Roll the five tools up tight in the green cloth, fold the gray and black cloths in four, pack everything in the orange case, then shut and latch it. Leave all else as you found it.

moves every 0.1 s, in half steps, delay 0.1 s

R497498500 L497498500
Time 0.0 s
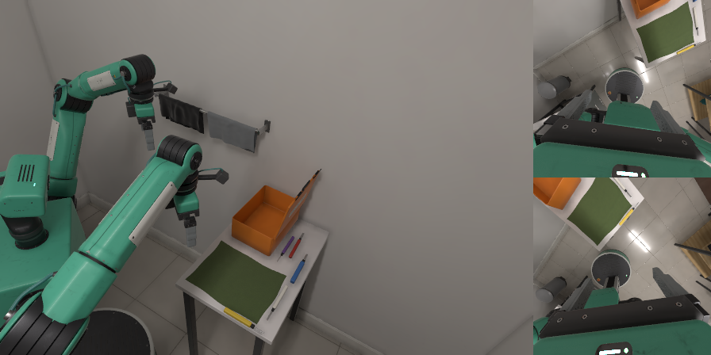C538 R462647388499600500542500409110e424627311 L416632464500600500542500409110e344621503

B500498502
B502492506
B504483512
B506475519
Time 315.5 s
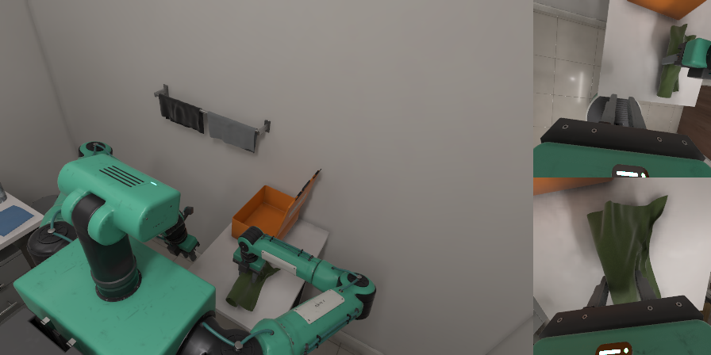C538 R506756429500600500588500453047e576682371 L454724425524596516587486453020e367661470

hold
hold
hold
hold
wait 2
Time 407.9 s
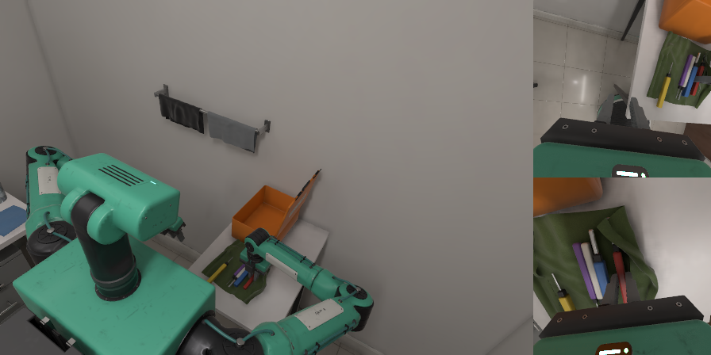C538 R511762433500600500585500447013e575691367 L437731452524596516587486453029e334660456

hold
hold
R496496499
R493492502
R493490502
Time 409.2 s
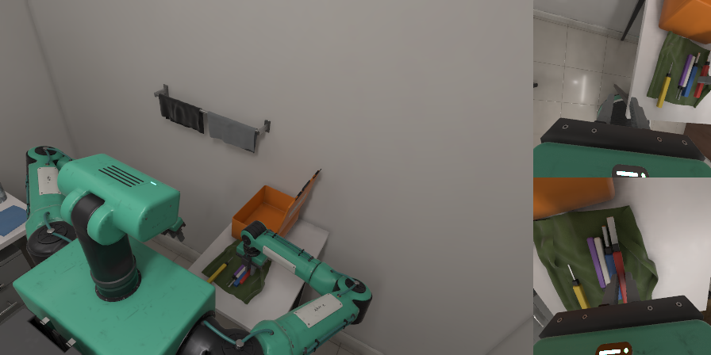C538 R507755434500600500585500447013e574688371 L437731452524596516587486453029e334661456

R470500508500502500500
R472500506
R475500506503504500500
R486504503
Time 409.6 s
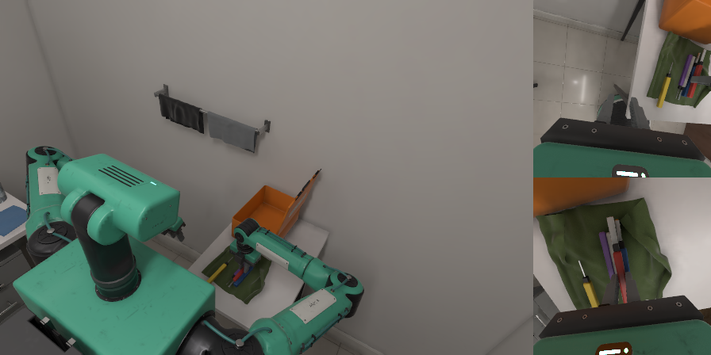C538 R501755436500600500584500445013e570689375 L437731452524596516587486453029e334661456

R496508502500500500500
R501510499
R500510497
hold
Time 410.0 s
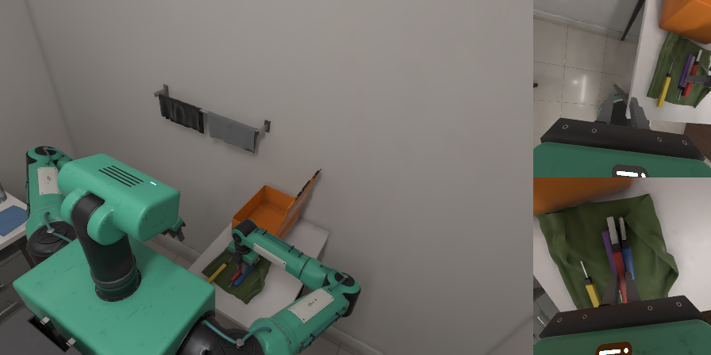C538 R499757437500600500583500445013e569690376 L437731452524596516587486453029e334661456

hold
hold
hold
R500500497
R497500500
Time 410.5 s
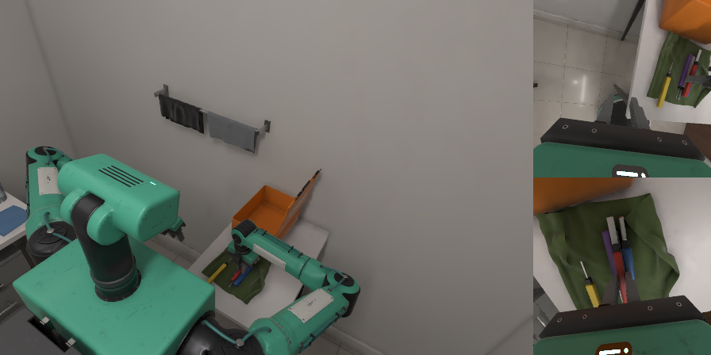C538 R499757437500600500583500445013e568691376 L437731452524596516587486453029e334661456

hold
R501504499
R501502499
R500502497
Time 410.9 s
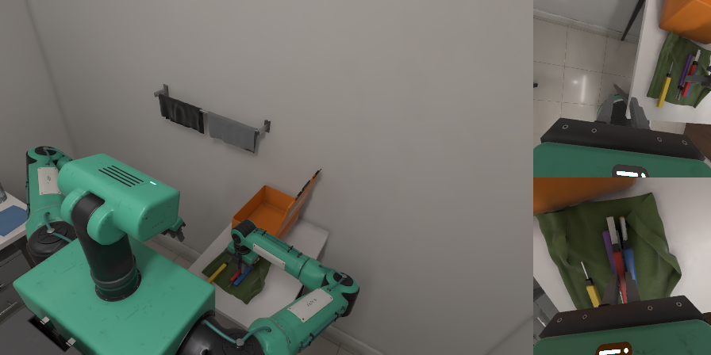C538 R499758437500600500583500445013e568691377 L437731452524596516587486453029e334661456

hold
hold
hold
R501498499500502500510
R501498499500502500508
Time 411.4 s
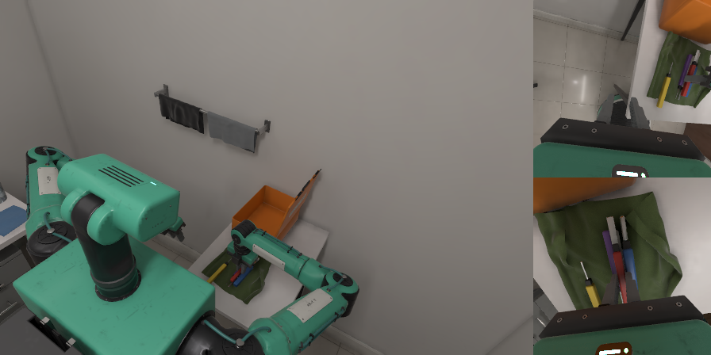C538 R499758437500600500583500445013e568691377 L437731452524596516587486453029e334661456

hold
R500496497
R498486496
R497476497501500501504
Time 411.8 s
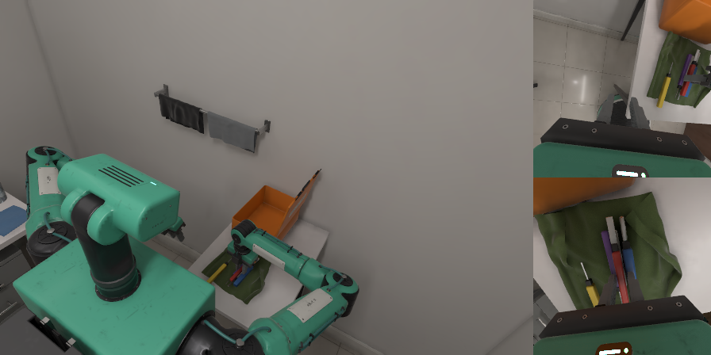C538 R499758437500600500583500444021e568691377 L437731452524596516587486453029e334661456

R497472497
R494474497
R473484496
R452496495500500500505e474498527
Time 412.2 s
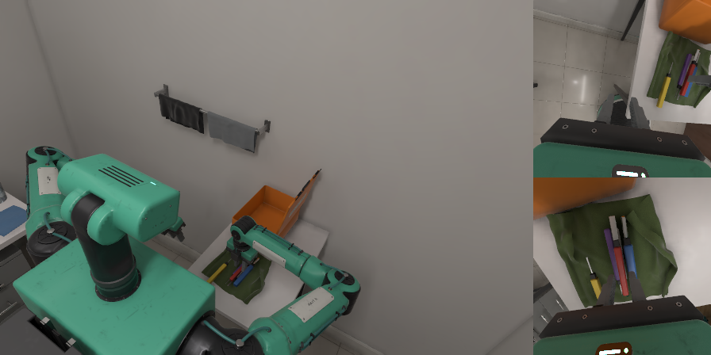C538 R497753437500600500583501444025e568689377 L437731452524596516587486453029e334661456

R442502494e468502530
R440502496
R442502494
R446502496
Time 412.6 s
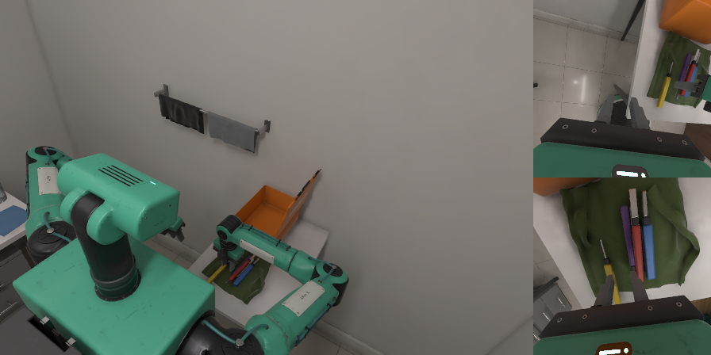C538 R484753437500600500583500444030e562690383 L437731452524596516587486453029e334661456

R466500495
R490498496500500500503
hold
hold
